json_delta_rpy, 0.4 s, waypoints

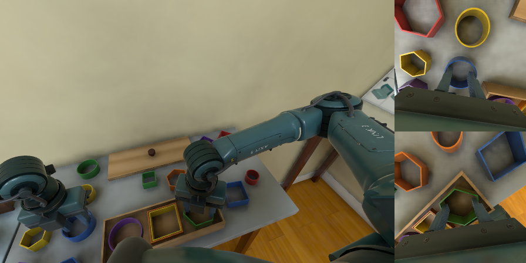R 305 -100 38, 1 1 -100, -50 -87 -2, 54. L 377 211 28, 0 0 -100, 0 -100 0, 35. Base. Camera 109 -27 502, 71 -24 -66, -32 -95 0

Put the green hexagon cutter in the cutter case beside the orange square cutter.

{"right": {"position": {"x": 0.3, "y": 0.3, "z": -8.7}, "rotation": {"roll": 0.1, "pitch": -0.1, "yaw": 0.0}, "grip": 0.40}, "left": {"position": {"x": 0.0, "y": 0.2, "z": -6.7}, "rotation": {"roll": 0.0, "pitch": -0.1, "yaw": 0.0}, "grip": 0.45}}
